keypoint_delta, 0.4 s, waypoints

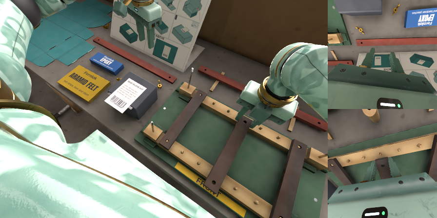R 242 403 204, -1 100 1, 81 1 -58, 33. L -60 328 472, -1 100 0, -64 0 77, 42. Base. Head 35 59. Camera 1286, 0 86 52, 100 0 0

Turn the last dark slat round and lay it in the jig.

R512498519507500490493499502 L500500500 B500500500 E499500
